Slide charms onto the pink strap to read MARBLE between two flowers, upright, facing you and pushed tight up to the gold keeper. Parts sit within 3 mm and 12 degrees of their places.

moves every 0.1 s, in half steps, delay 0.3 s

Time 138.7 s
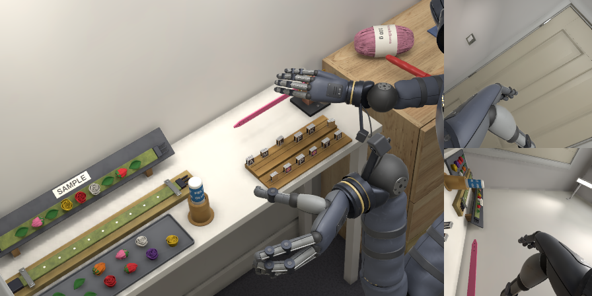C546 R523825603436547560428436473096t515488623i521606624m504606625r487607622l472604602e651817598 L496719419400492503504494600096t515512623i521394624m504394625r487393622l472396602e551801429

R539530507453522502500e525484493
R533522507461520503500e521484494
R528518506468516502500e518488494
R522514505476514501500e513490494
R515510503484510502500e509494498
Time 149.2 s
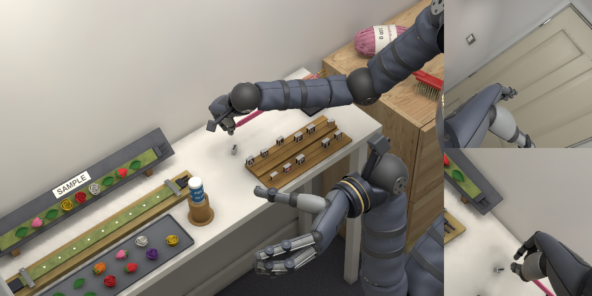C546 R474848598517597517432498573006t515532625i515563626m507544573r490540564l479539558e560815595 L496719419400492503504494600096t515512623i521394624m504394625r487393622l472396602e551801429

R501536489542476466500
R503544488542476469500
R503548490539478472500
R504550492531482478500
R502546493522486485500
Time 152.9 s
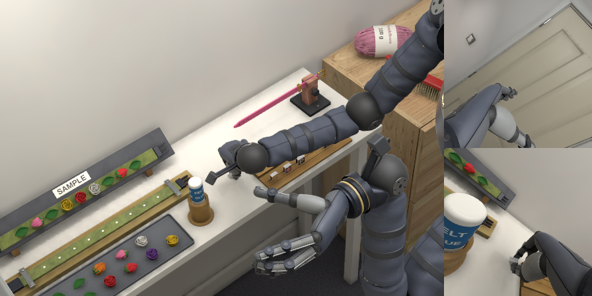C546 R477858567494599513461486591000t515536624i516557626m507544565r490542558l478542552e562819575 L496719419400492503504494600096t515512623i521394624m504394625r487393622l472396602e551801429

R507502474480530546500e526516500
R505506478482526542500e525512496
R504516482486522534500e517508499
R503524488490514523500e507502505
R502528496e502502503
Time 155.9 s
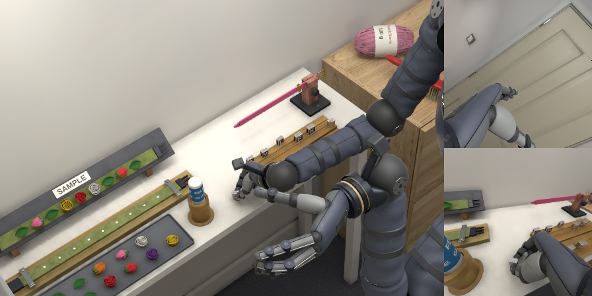C546 R479866558449586496503506600004t515533624i516559626m507544565r490542558l478542552e573824574 L496719419400492503504494600096t515512623i521394624m504394625r487393622l472396602e551801429

Rr500500504l501499504
Rm500501504l501499504
Rm500500502r500500502
Ri500499499m500500502r500500502
R503494500m500500502
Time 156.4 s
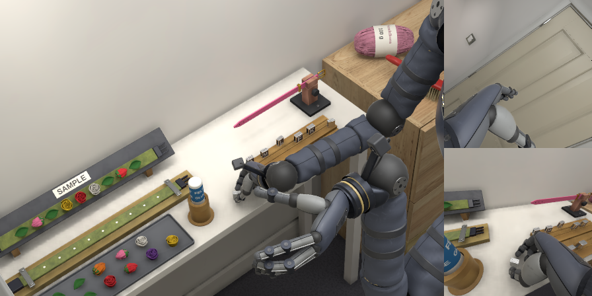C546 R479866558449586496503506600013t515527624i515568626m506543571r490541563l479540557e573824574 L496719419400492503504494600096t515512623i521394624m504394625r487393622l472396602e551801429

R503482500m500500502r500499501
R504472502r500499501
R506468501m500500501
R506470501
R503472500r500500501
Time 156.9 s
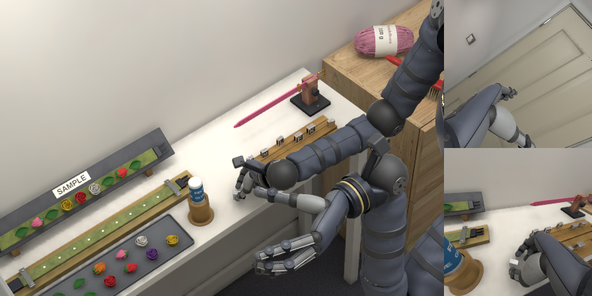C546 R480862558449586496503506600013t515527624i515567625m506543574r490541565l479539559e573824575 L496719419400492503504494600096t515512623i521394624m504394625r487393622l472396602e551801429

R503478500
hold
hold
hold
hold
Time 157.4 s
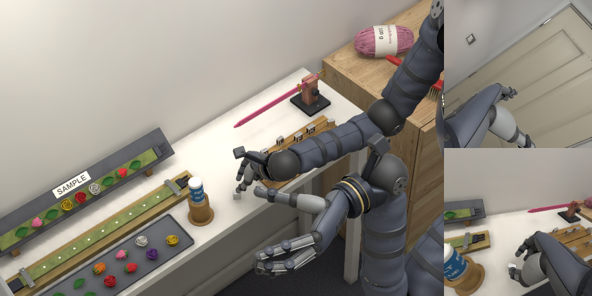C546 R481856558449586496503506600013t515527624i515567625m506543574r490540566l479539559e573824575 L496719419400492503504494600096t515512623i521394624m504394625r487393622l472396602e551801429

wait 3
R497498500506482495500t500501500
R496496501511464491500t501506499i501496499m500500499r500500498l500500499e499500541
R495494504516446488500t500503500i500498500m500501500r500499500l500500501
R495494504519434482500r500499500l500500501
R494494502521426481500t500504499i500496499m500500498r500500498l500500499
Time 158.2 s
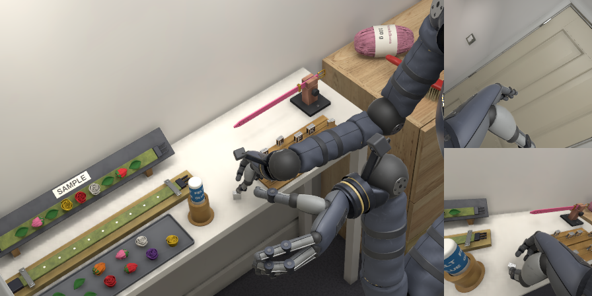C546 R481856557452588494490502599011t515528624i515566625m506543574r490540566l479539559e573824579 L496719419400492503504494600096t515512623i521394624m504394625r487393622l472396602e551801429

R493492501522424483500t500499500i500501500m500500501r500501500l501500500e491482579
R493492501522424483500t500504499i500497499m500500499r500501499l501500499e484474579
R492494499521424481500t500498501i500501501m500500502r500500502l500500501e480468572
R493494498521424481500t500501500i500499500m499500500r500500501
R494494499520422484500t500505499i500496499m500500497r500500498l500500498
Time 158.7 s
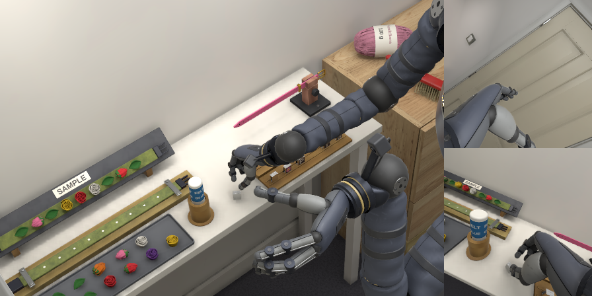C546 R480854558474596487430491571007t515532624i516564625m507544574r490540565l479539559e571821598 L496719419400492503504494600096t515512623i521394624m504394625r487393622l472396602e551801429

R494496499517422486500t500501500i499500500m500500501r500500501l501500500
R494498499514422489500t500504499i500497499m500500499r500500499l501500499
R494500499512420493500t500495501i500502501m500500502r500500502l500500501e474450554
R494500499511420494500t500496501l500500501
R496502501508420497500r500500501
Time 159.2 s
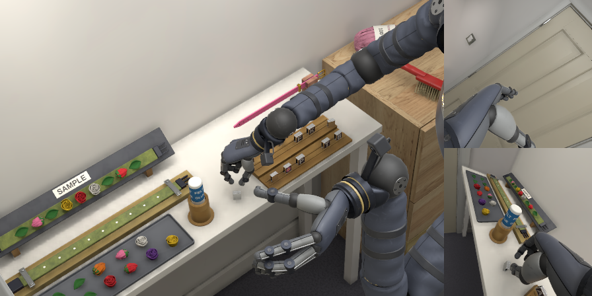C546 R479854557496600495400496505003t515534624i515562624m506543573r490540565l479539559e565811614 L496719419400492503504494600096t515512623i521394624m504394625r487393622l472396602e551801429

R497502500503418498500
R497504500502418499500
R494504499500418500500
R496504501500420500500
R496504498500420500500
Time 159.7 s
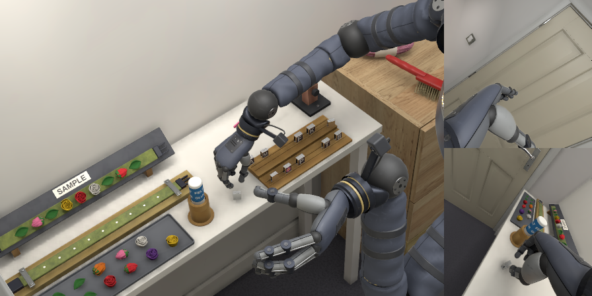C546 R478854557500600500424500435008t515531624i516563625m506544574r490540566l479539560e558798623 L496719419400492503504494600096t515512623i521394624m504394625r487393622l472396602e551801429

R498504497499422498500
R498504497497426500500
R499502498498442501500
R500502497500458500500
R500500500500478500500
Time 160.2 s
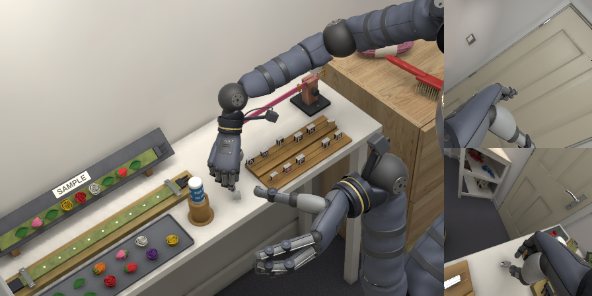C546 R477856557500600500485500401008t515531624i516563625m506544574r490540566l479539560e548793614 L496719419400492503504494600096t515512623i521394624m504394625r487393622l472396602e551801429

hold
hold
hold
hold
hold
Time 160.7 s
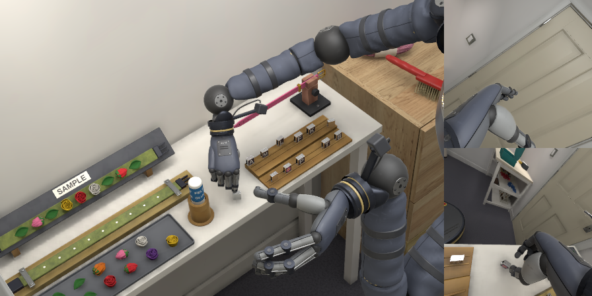C546 R477856557500600500504500400008t515531624i516563625m506544574r490540566l479539560e544792609 L496719419400492503504494600096t515512623i521394624m504394625r487393622l472396602e551801429

hold
R506516501
R508530501
R508536501
R506532501
R504532499
R503528500
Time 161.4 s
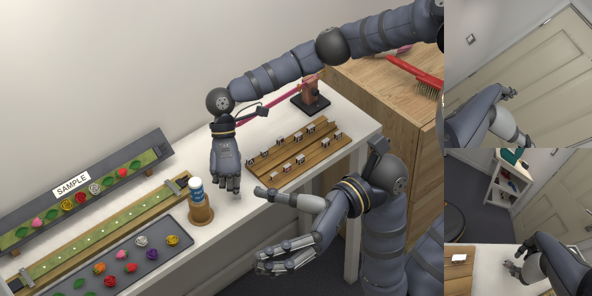C546 R478860557500600500504500400008t515531624i516563625m506544574r490540566l479539560e545794608 L496719419400492503504494600096t515512623i521394624m504394625r487393622l472396602e551801429

R500518500
R500506500
hold
hold
Rt500506500i500496500
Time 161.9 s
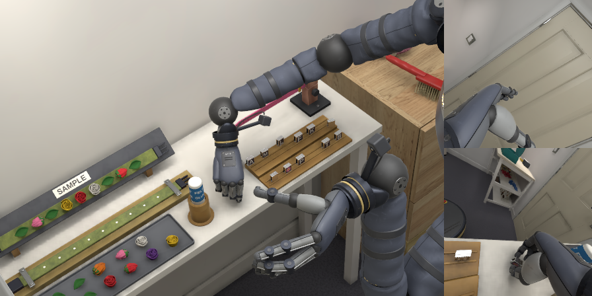C546 R479867557500600500504500400008t515531624i516563625m506544574r490540566l479539560e545796605 L496719419400492503504494600096t515512623i521394624m504394625r487393622l472396602e551801429

hold
Rt500506500i500496500
Rt500505500i500496500
Rt500501500i500499500
Rt501504498i501496498r500500499l500500499
Rt501508497i502492497m500500497r500500497l500500497
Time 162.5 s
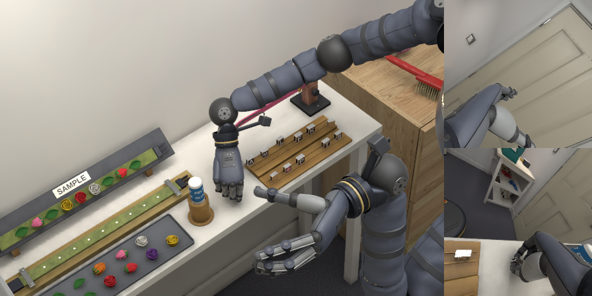C546 R479867557500600500504500400001t515536625i516560625m506544574r490540566l479539560e545796605 L496719419400492503504494600096t515512623i521394624m504394625r487393622l472396602e551801429

Rt501510496i502491497l501500497
R500486500m500500497r500500497
R500462500m500500497r500500497l501501497
R501440502500502500500m500500497
R501428504500506500500t501508498m500500497r500500497
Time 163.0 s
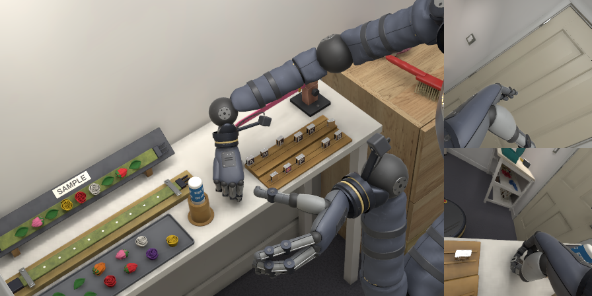C546 R479867557500600500504500400000t515538624i517558625m507544571r490540564l479539557e545796606 L496719419400492503504494600096t515512623i521394624m504394625r487393622l472396602e551801429

R505436516500522500500m500500497r500500497l500500498e518480555
R510462535500550500500e542488576
R516484549500572500500m500500497r500501497l500500498
R518492555499580498500
R515492554499580498500m500500497l500501498
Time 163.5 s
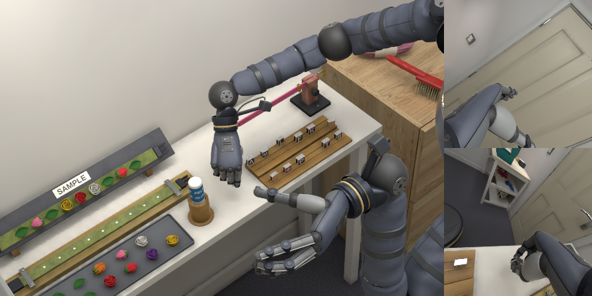C546 R479851560499600500492500400000t515538624i517558625m507544567r490540559l479540554e550792619 L496719419400492503504494600096t515512623i521394624m504394625r487393622l472396602e551801429

R515492552500580500500
R514492550500580500500m500501498r499501499l500501499
R514494550498582501500
R506496546498582501500
R498496540500582500500t502508497r500502499
